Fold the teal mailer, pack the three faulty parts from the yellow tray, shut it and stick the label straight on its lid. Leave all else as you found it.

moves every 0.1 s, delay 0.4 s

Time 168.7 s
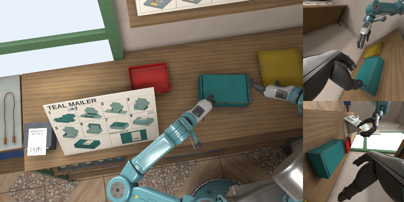C572 R612801367488567573401487495096t515489623i521600626m504604625e700804311 L552800340528591532441542431042t515481624i521425625m504425625e472789262

hold
R500500500
hold
hold
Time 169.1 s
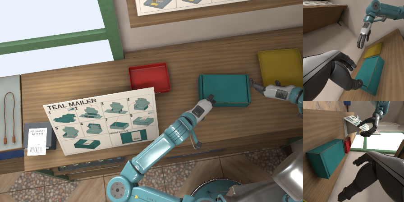C572 R612801367488567573401487495096t515489623i521600626m504604625e688817308 L552800340528591532441542431042t515481624i521425625m504425625e472789262

Rm500496501
Ri498505498m500473496
Rt500499500i496506498m501448476
Ri495506498m502448457
Rt500499500m502468456
Rm501489472
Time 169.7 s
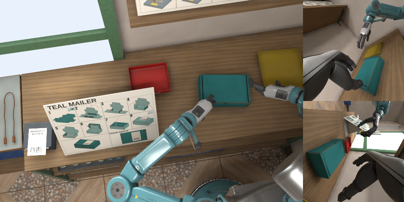C572 R613801367488567573401487495096t515489623i521600626m504604625e688817308 L552800340528591532441542431042t515481624i521425625m504425625e472789262

hold
Rm500499496
hold
B499503500
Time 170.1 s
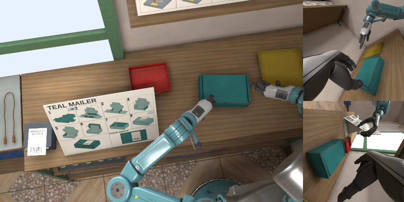C572 R613801367488567573401487495073t515488623i516605624m506546586e688817308 L552800340528591532441542431042t515481624i521425625m504425625e472789262

B498508500
B497514500
B495519500
B494525499
B493530499
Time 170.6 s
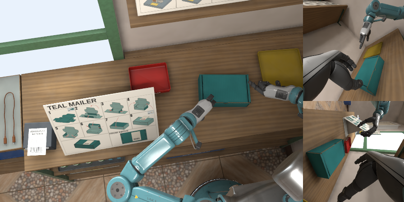C572 R612801367488567573401487495072t516488623i515605624m506543574e687817308 L552800340528591532441542431042t515481624i521425625m504425625e472789262

B492536499
B491541499
B490545499
B489549500
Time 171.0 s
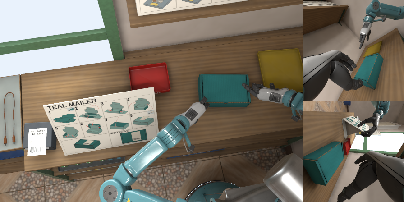C572 R605801364488567573401487495072t516488623i515605624m506543574e680817304 L544800337528591532441542431042t515481624i521425625m504425625e464789259

B489554499
B488558499
B487560499
B486563499
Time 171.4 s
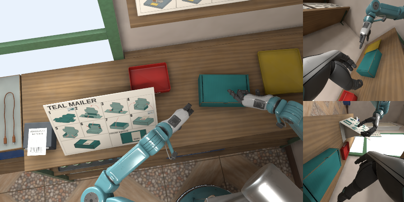C572 R588801357488567573401487496072t516488623i515605624m506543574e663817297 L528800330528591532441542432042t515481624i521425625m504425625e448789253

B485566499
B485568499
B485569499
B485570498
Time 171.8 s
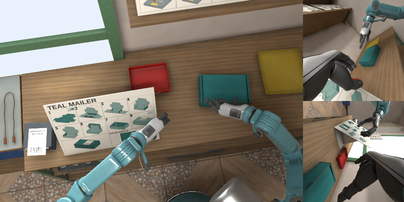C572 R565801348488567573401487496072t516488623i515605624m506543574e640817288 L504800321528591532440542432042t515481624i521425625m504425625e424789244

B484570498
B484571499
B484570499
B485569499
